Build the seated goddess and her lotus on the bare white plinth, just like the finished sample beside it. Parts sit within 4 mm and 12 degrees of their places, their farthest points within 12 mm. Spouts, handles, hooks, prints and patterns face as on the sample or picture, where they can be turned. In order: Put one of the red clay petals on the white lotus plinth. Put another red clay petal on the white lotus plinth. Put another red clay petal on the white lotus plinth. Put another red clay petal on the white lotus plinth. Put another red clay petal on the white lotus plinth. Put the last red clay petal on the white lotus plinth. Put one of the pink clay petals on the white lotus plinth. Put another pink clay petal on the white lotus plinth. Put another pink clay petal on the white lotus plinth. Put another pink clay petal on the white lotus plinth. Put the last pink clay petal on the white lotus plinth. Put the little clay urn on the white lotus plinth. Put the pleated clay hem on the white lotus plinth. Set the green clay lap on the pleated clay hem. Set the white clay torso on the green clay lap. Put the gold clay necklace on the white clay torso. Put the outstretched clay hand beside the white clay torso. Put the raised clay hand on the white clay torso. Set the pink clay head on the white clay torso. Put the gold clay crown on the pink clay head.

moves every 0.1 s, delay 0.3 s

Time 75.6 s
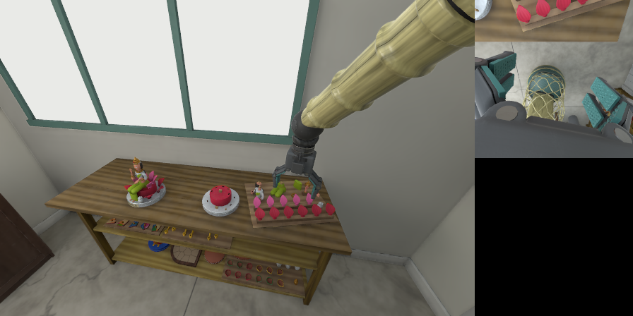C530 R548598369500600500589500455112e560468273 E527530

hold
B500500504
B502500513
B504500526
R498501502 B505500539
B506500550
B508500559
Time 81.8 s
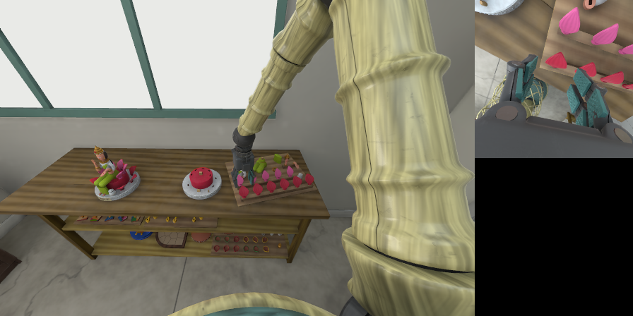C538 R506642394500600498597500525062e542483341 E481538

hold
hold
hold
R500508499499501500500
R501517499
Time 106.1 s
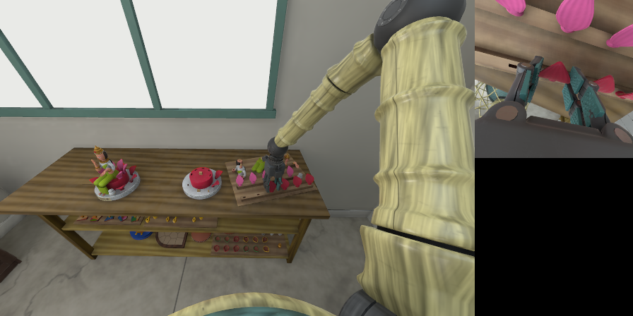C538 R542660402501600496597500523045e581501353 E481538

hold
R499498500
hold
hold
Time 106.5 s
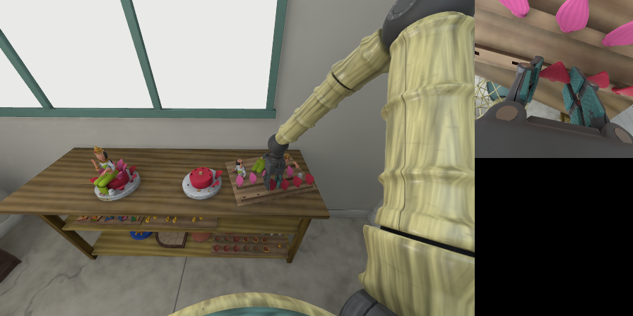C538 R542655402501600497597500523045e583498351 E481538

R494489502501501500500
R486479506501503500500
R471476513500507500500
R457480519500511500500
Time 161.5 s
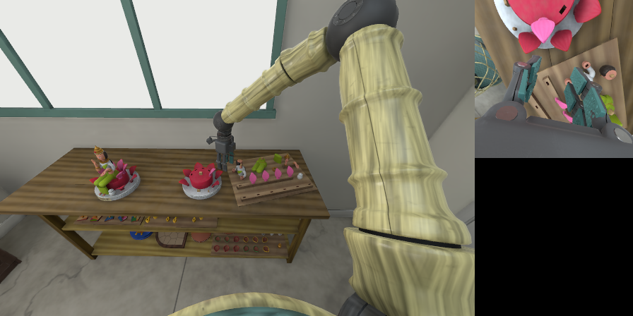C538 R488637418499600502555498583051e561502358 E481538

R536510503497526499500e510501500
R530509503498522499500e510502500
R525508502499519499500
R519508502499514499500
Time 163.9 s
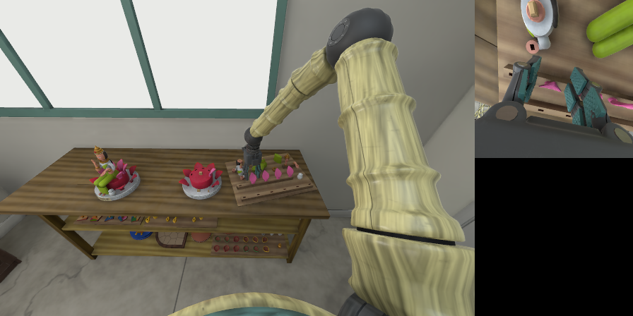C538 R518659422501600496597500524051e563509363 E481538

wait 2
R500498500
R500496500e504499499
R500493500e504497498
R500492500e503496497
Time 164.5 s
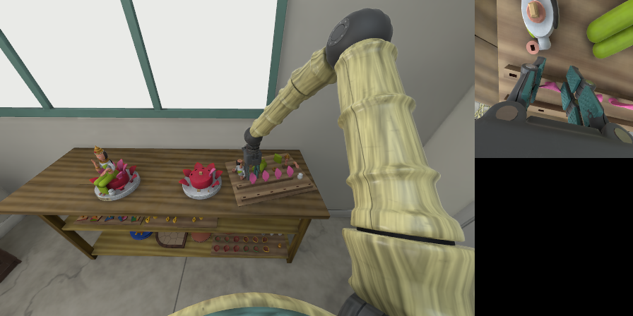C538 R518659422501600496597500524037e563509363 E481538

R500491499e502495496
R500491499e502495496
R500493500e501497498
Re501499500
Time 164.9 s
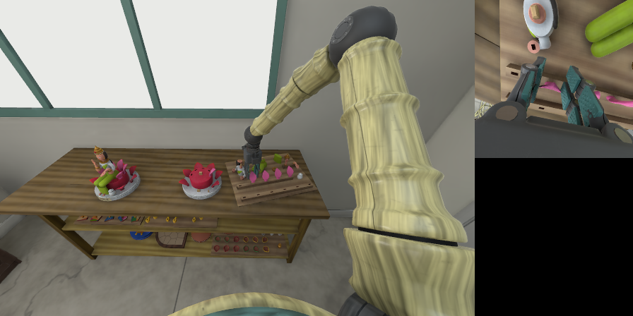C538 R518657423501600496597500524037e564508362 E481538

hold
hold
R495490501500503500500
R488481502500507500500
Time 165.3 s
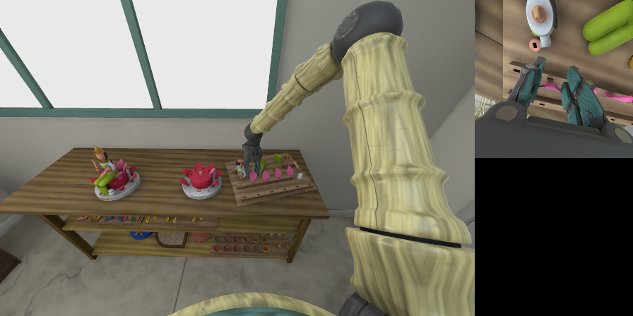C538 R518655422501600496597500524037e565507361 E481538

R477477503500514499500
R467479505500520499500
R459479508500525500500
R455479509500527500500e463493495
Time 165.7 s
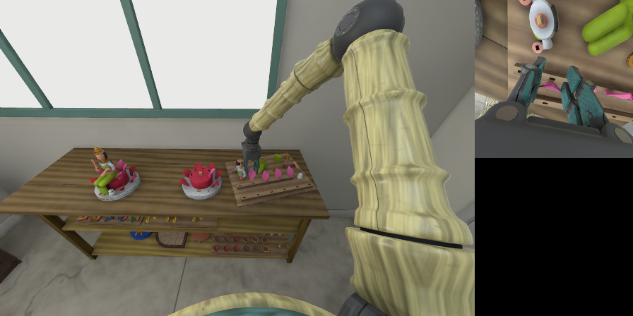C538 R514650423501600496599500516037e560503359 E481538

R455479509500528500500
R455480509501529500500
R454480509501529500500
R455481508501527500500
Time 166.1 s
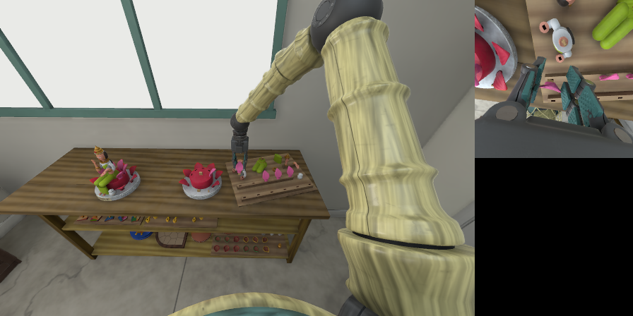C538 R499641426500600496599499484037e548500357 E481538

R460490507500524500500
R466500507500522500500
R476510505500516500500e478511502
R485516503501510501500
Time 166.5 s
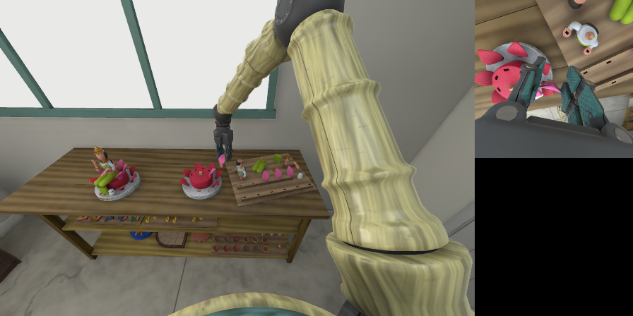C538 R479633430499600497583499444037e529498353 E481538

R492516501501505501500
R496513501500502500500
R498511500500501500500
R499508500
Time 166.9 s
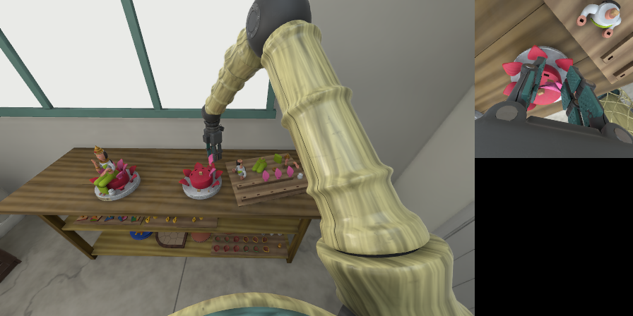C538 R468637432497600497565500424037e517503354 E481538

R500503500
hold
hold
R499500500500501500500
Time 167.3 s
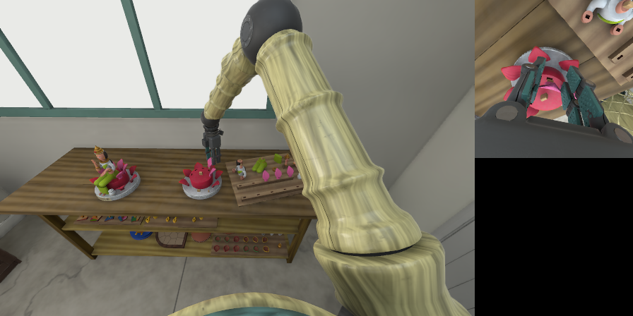C538 R467641432497600497564500423037e516506355 E481538

R499502499501501501500
R498503497502500502500
R498504497503500502500
R499505498
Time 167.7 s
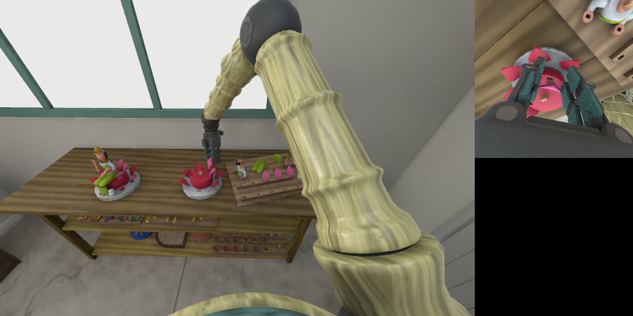C538 R466641432497600498564500423037e516506356 E481538

R499505500
R500505500
R500506500
R500507500
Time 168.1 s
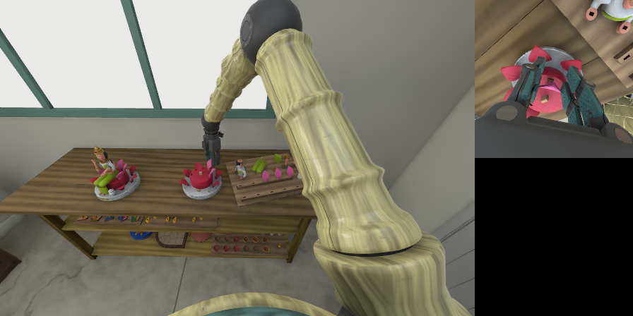C538 R466644432495600501563504423037e516506355 E481538

R499507500
R499508500
R499509500
R500510500
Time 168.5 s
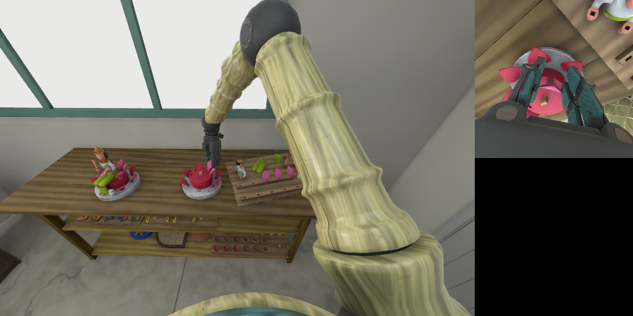C538 R466645432495600500564504423037e516506356 E481538

R500510500
R499510500
R499509499
R500500500500500500500
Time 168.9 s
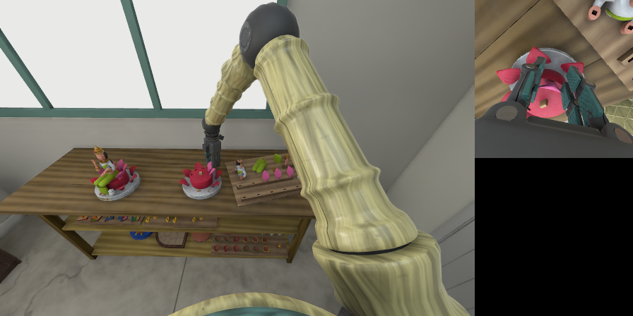C538 R466648432494600500564504423037e515508357 E481538

hold
hold
hold
R499500500
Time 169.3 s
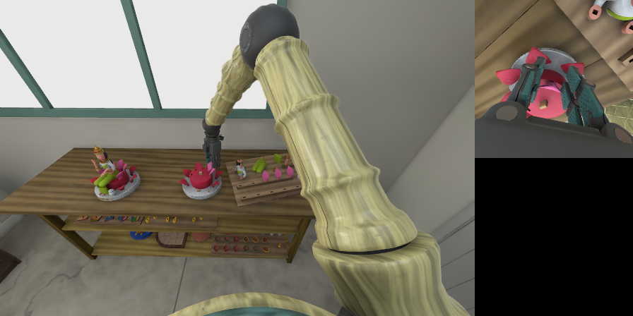C538 R466648432494600500564503423037e516508357 E481538

hold
R499501500500500499510
R499500499501500499507
hold
R500500500
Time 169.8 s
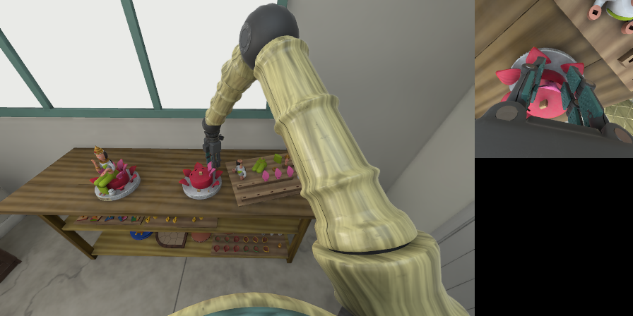C538 R466648432495600500564503423037e515508357 E481538

R501498500
R501488500
R504477499500498500507
R520472497499490500500
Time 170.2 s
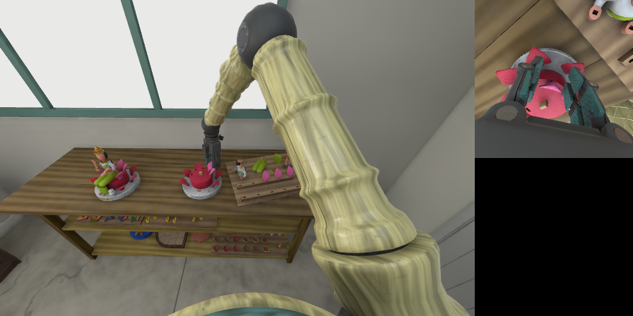C538 R466648432495600501564504423044e514508357 E481538

R538475497499482500500
R555489497499476500500
R563503496499471500500e562496508
R565510495498470500500e565502510
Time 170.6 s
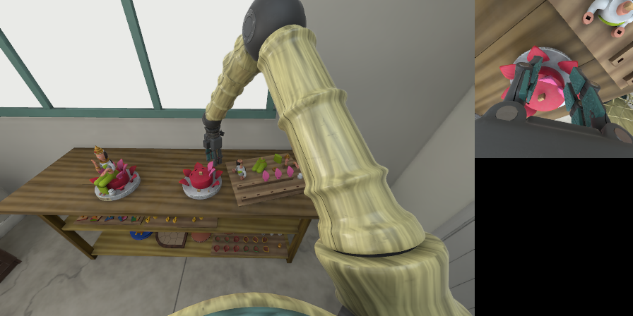C538 R470640431496600500569503427052e519502354 E481538

R565511495499470499500e561504507
R564511495499470499500
R561510495499471499500
R555509496499474499500
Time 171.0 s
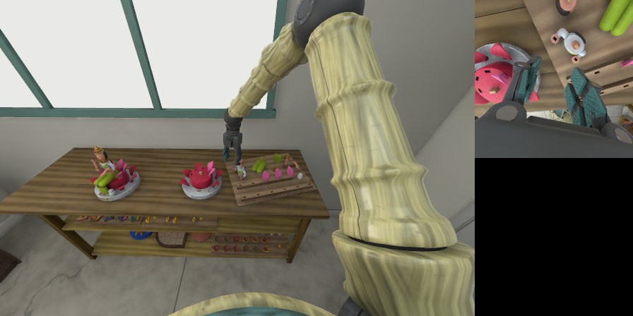C538 R495639430496600497592503460051e544499356 E481538

R546509497500478499500
R535508497500483499500
R524507497500488499500e521507500
R515506498500493499500
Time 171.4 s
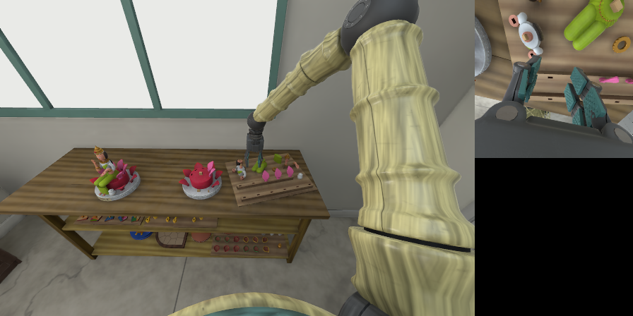C538 R522643428499600495600502503051e568502357 E481538

R509505499500496499500
R504503500
hold
hold
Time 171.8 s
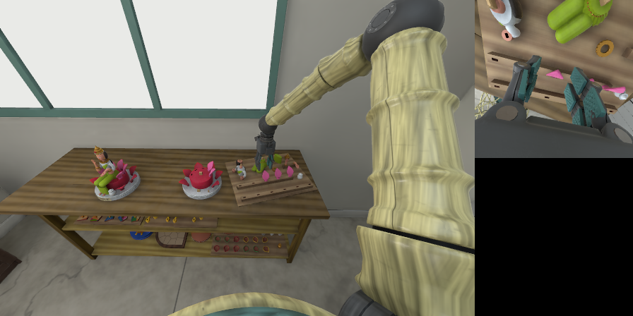C538 R534647427500600495597501522051e579505357 E481538

hold
R500508499
R500517499501500500500
R500522500
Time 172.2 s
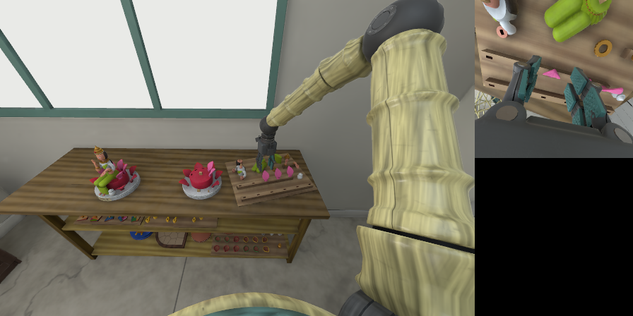C538 R535648427501600495597500524051e579505357 E481538

R500521500
R500517499
R499511499
R499505500
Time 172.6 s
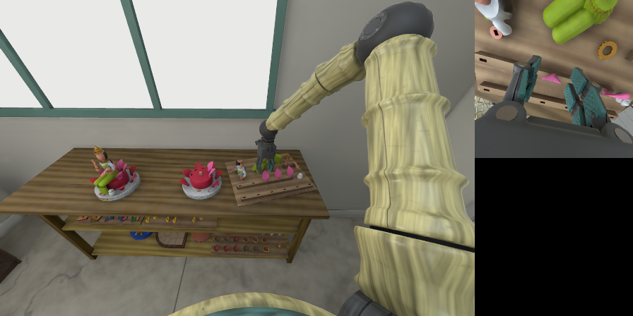C538 R535654427501600496597500524051e577508359 E481538

hold
hold
R500499499500500499476
hold
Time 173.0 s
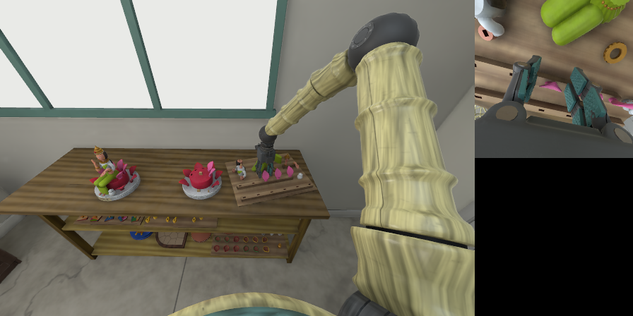C538 R535659427501600496597500524051e576511362 E481538

hold
hold
hold
hold
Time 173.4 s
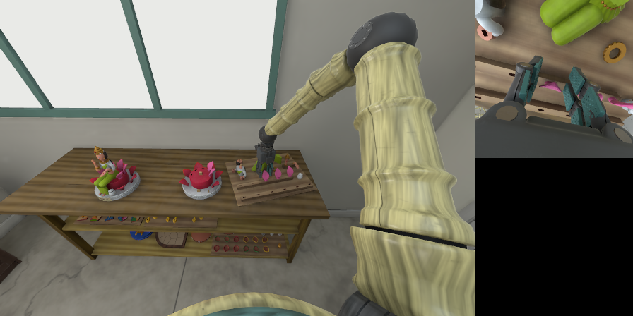C538 R535659427502600496597499524039e575511362 E481538

R499498500
R499496500
R499493500
R500491500e507497496
R500491500e507496496
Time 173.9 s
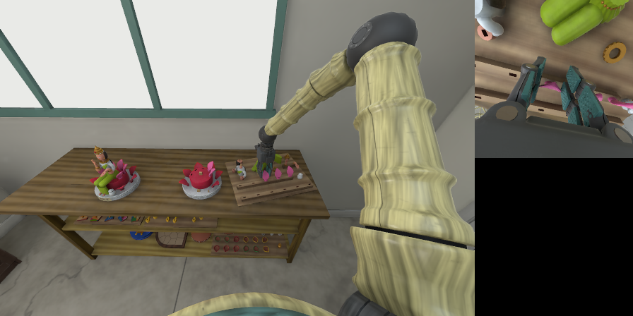C538 R535659427502600496597499524037e575511362 E481538

R500491500
hold
R499498499
hold
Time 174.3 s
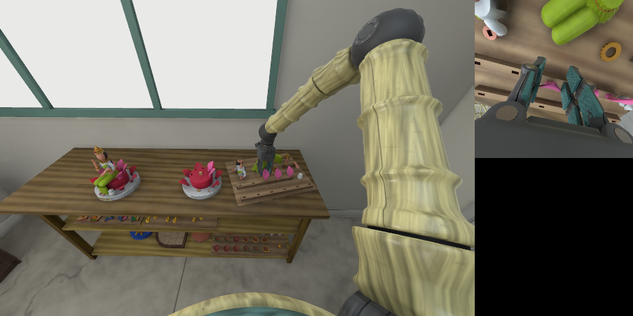C538 R535655427502600496597499524037e577509360 E481538

hold
R494489501500501500500
R484479503
R468475505500503500500
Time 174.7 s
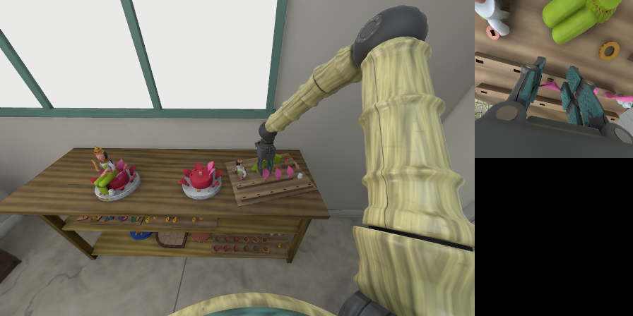C538 R535654427502600496597499524037e577508360 E481538

R453477507500505500500
R444478509500506500500e465495502
R440478510500506500500e463497502
R439477510501506501500e460498502
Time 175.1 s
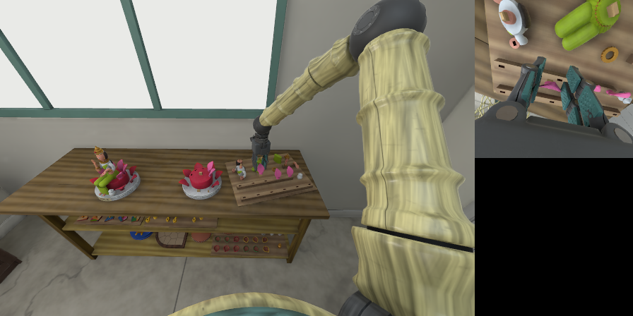C538 R522645429501600496598499519037e568504359 E481538

R438477510501507501500e459498501
R437477510501507501500e459501501
R438478510500506500500e459503500
R439481510500506500500e458507501
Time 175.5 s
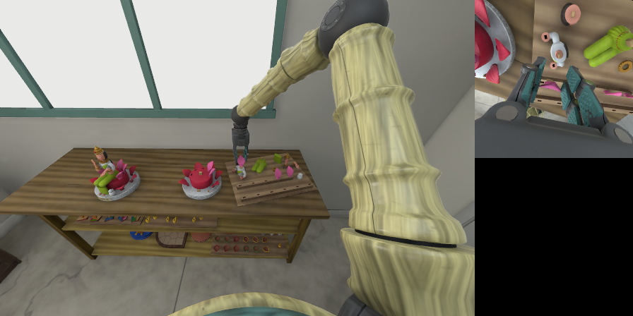C538 R496635433501600496600500510037e551503359 E481538

R439486510501507501500
R444500509501506501500
R453514508501505501500
R468523506
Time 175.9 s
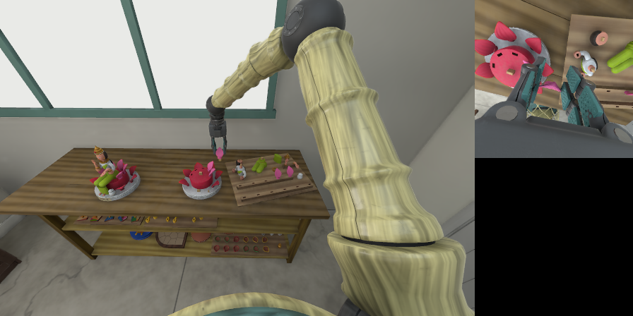C538 R469627438500600496600500500037e532506360 E481538

R482525503500502500500
R492521501
R496516500
R498511501
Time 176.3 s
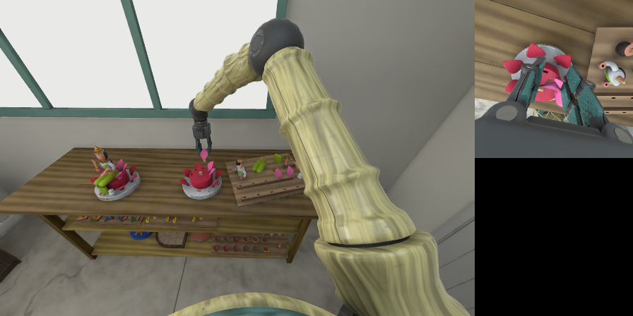C538 R453635440500600496600500494037e519515363 E481538

R500509500
hold
hold
R500499500
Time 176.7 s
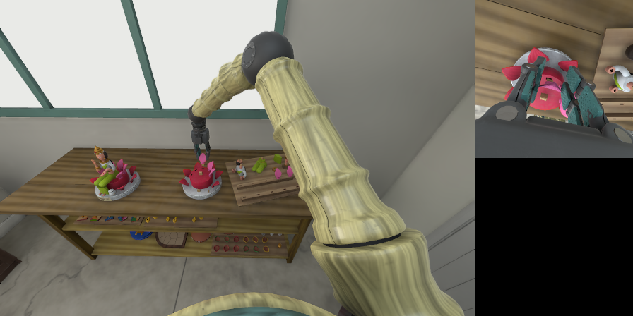C538 R452641440500600496600500494037e517518364 E481538

hold
hold
hold
hold
hold
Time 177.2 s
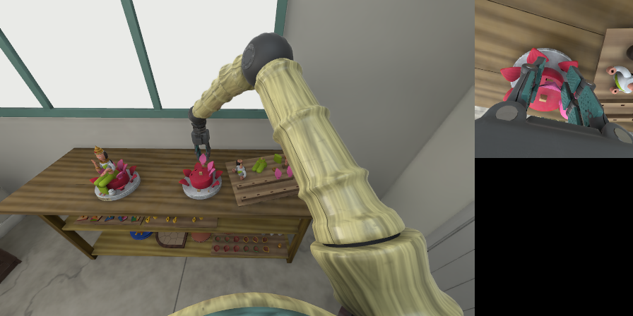C538 R452641440500600497600500494037e517519364 E481538

R501500500
hold
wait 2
R498500496502500501500
R498501493
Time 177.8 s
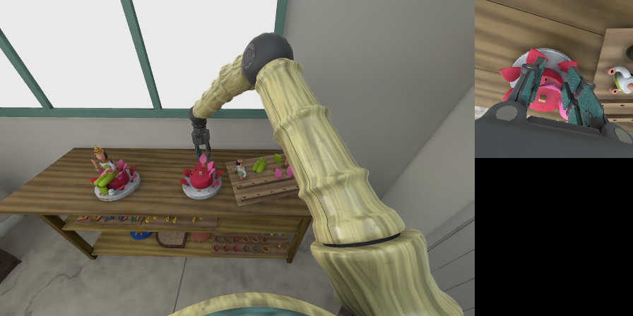C538 R452641440500600496600500494037e517519364 E481538

R499500494502500501500
hold
hold
hold
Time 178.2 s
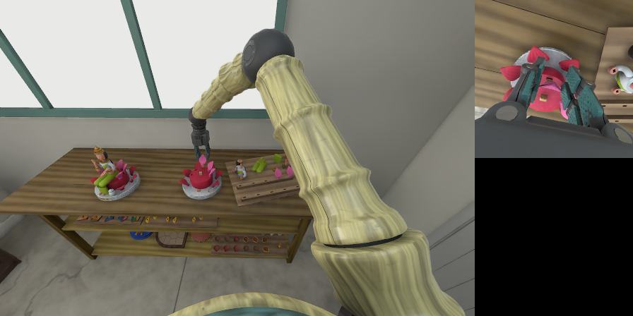C538 R452642439499600499600501494037e517516363 E481538

R499500500
R499501500499500500500
R499503500
R499505500
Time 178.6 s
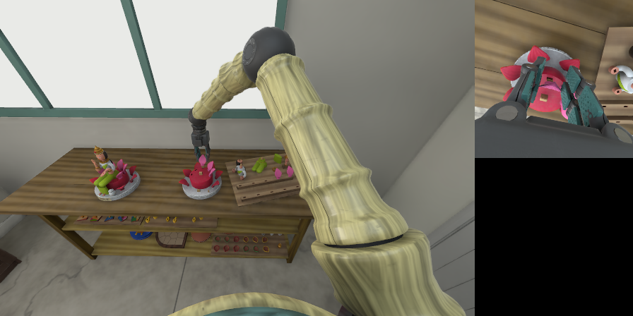C538 R452642439498600499600502494037e517516363 E481538

R499505500e500504503
R500505500e501504503
R500505500e500504502
R500507499500500500500e499504501
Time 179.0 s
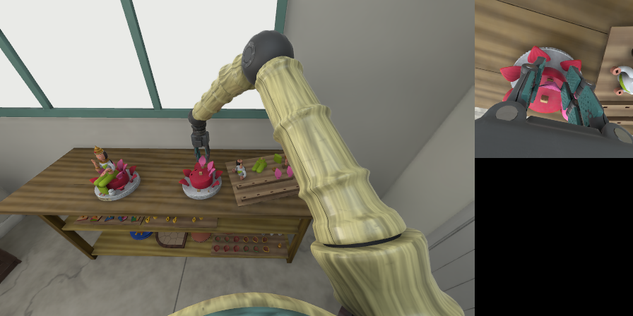C538 R451643438498600498600501494037e517518364 E481538

R499507499e498503501
R499508499e498503502
R500509499e498504502
R500510499e498505502
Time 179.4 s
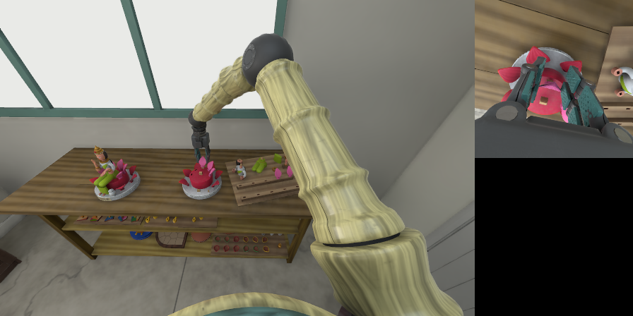C538 R451645439499600498600501494037e517519365 E481538

R500510499e498505502
R500510499e498504502
R499510499e498504502
R499509499
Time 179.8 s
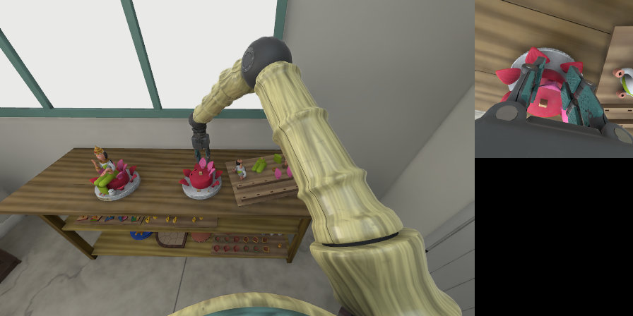C538 R451647439499600498600501494037e517520365 E481538

R500501500500500500500
hold
hold
R500500500501500500500
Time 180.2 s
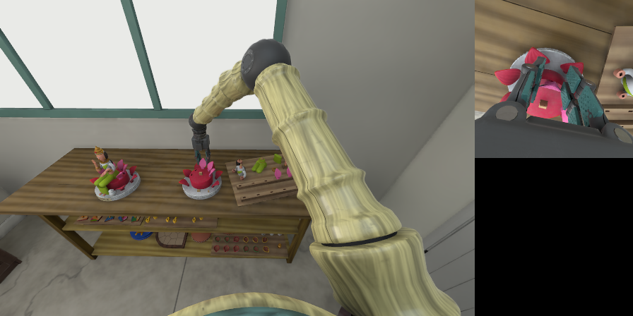C538 R451648439499600497600501494037e516521366 E481538

hold
hold
R499501500501500500510
R500501499501500500507
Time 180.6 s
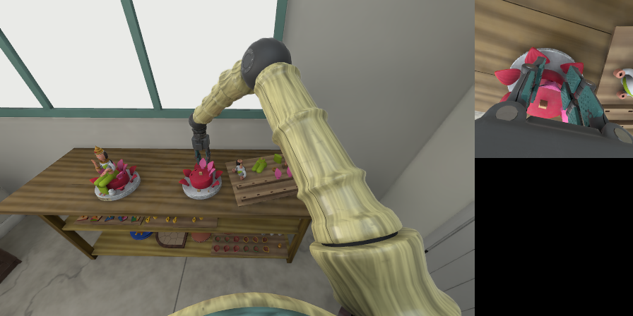C538 R451648439499600498600501495037e516521365 E481538

hold
hold
R500498500
R500489500
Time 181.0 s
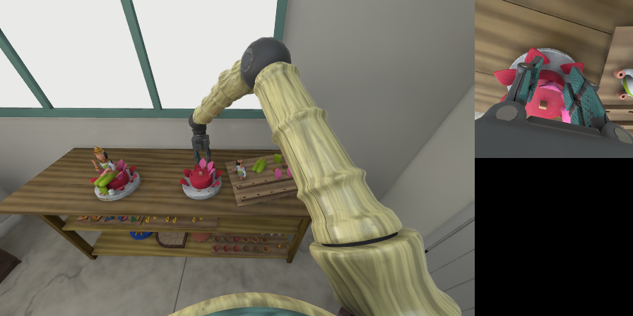C538 R451648438499600498600501495044e516521365 E481538

R502479500500500500507
R514473498500499500500
R529472497499498500500
R545482496499496500500
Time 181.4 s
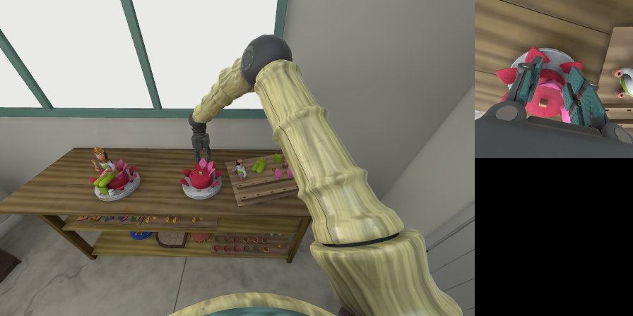C538 R452644438499600498600501495045e517518364 E481538

R556494496499495500500
R561502496499494500500e547488500
R561504495499495500500e547491500
R561506495499495499500e545493499
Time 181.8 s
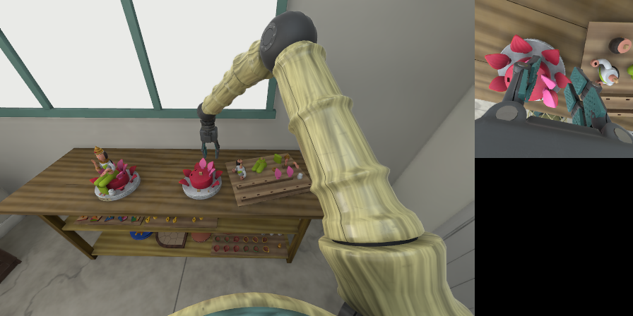C538 R466636437499600498600501499051e526510362 E481538

R561507495499495499500
R560508495499495499500
R561508495499495499500
R561507495499494499500e544500495
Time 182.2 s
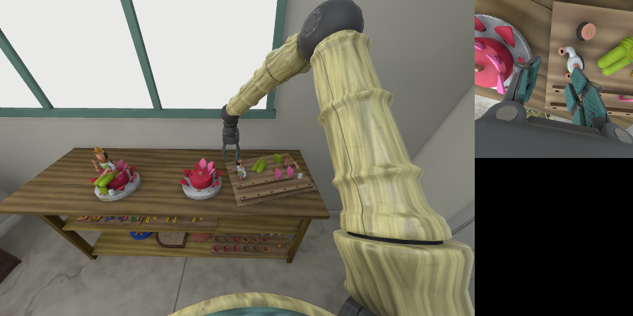C538 R497638435499600497600501508051e551505361 E481538

R560507495499495500500e545502495
R558507496499495500500e541502493
R555507495499495499500e538503493
R548507496500496499500e533504494
